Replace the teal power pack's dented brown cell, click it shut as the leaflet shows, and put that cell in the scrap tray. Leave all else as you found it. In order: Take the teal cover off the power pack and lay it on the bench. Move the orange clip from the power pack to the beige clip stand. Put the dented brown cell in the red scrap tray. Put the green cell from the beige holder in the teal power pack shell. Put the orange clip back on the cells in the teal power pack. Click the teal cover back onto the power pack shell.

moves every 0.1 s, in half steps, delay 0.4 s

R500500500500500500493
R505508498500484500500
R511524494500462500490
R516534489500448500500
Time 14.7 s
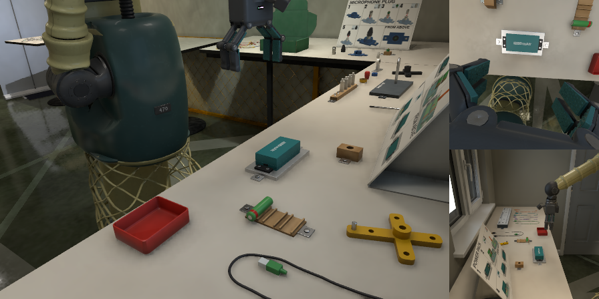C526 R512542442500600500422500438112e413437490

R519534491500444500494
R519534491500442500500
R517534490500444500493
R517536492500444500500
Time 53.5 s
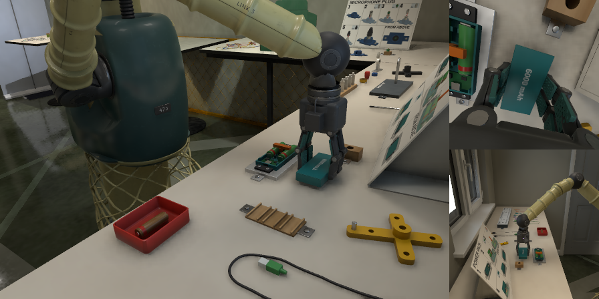C526 R545591417500600500578500437055e438480429

R435500561e452464516
R452516547
R470522529
R486518513
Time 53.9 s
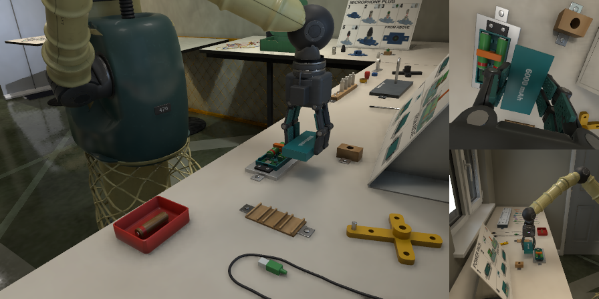C526 R537580425500600499578499437055e429470434

hold
R500500500
hold
R502502501
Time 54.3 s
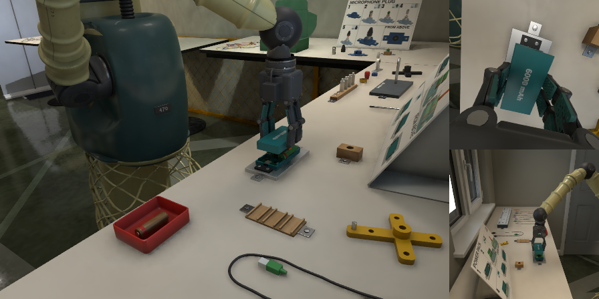C526 R526582435500600500578500437055e422465437

R502508501
R503516499
R503520499
R503518499
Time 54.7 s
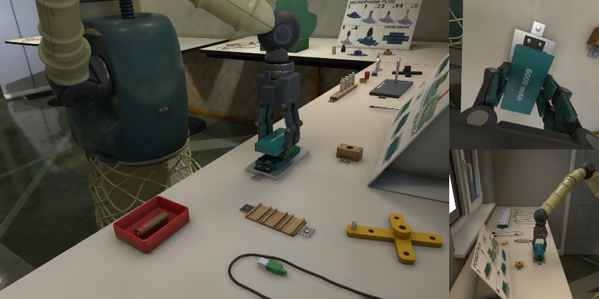C526 R526583435499600500578500437055e422465437

R502514501499500497500
R500510500
R499504502
R499504502
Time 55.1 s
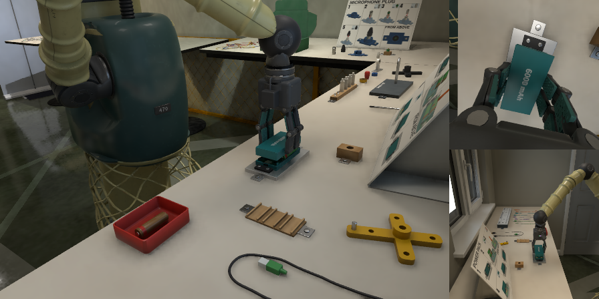C526 R526586435499600500578500437055e423466436

R497504503
R496504505
R499506502
R500504500
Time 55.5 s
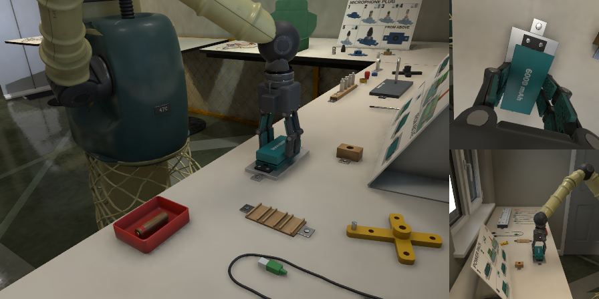C526 R526588435500600499578499437055e424466436

R500506500
R500510500
hold
hold
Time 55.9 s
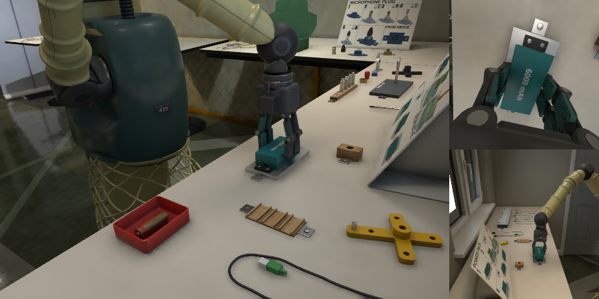C526 R526589435501600499578499437055e424466436

R500506500500500500519
R500502500
R500500500
hold
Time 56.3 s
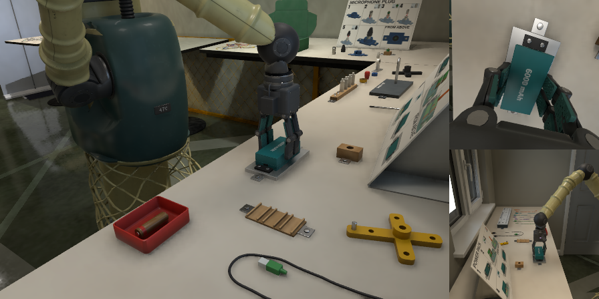C526 R526589435500600500578500437055e424467436

hold
hold
hold
hold
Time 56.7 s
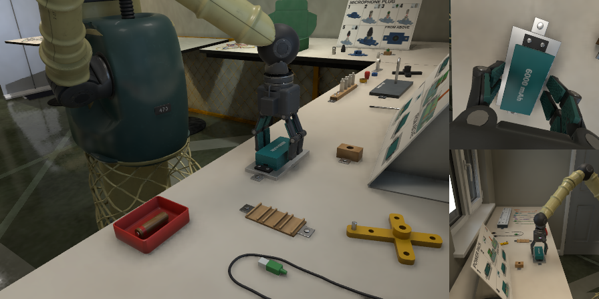C526 R526589435500600500578500437074e424467436

R499476502
R499452502
R494438508
R487434516499500502500e468476514
R477440529
R469452537
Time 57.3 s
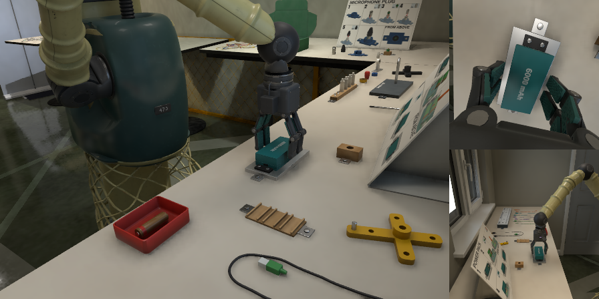C526 R526587435500600500578500437074e423466436

R470468535
R477480527
R487492516
hold
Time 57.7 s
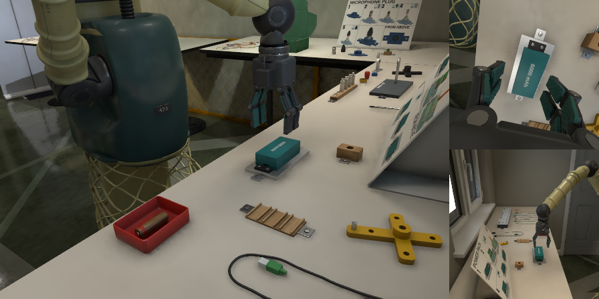C526 R523573439500600500578500437074e416460440

hold
hold
hold
hold
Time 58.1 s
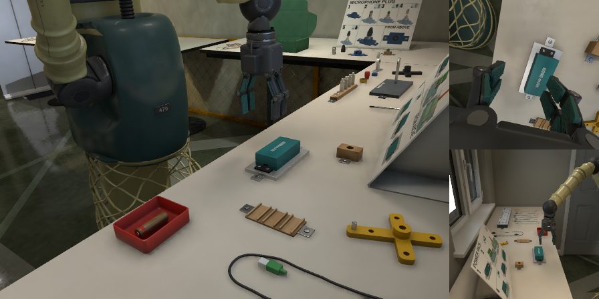C526 R518568445500600499578499437074e410456443

hold
hold
hold
hold
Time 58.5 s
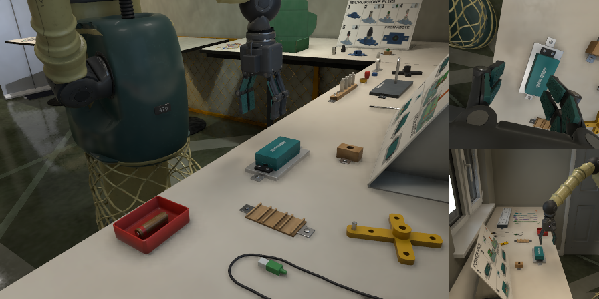C526 R517568445500600500578500437074e410456443

hold
hold
hold
hold
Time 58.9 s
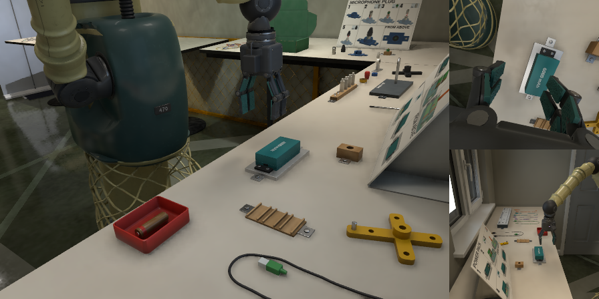C526 R518568445500600500578500437074e410456443

hold
hold
hold
hold
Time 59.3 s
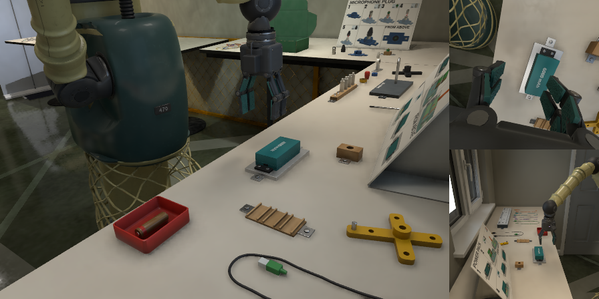C526 R518568445500600500578500437074e410456443

done
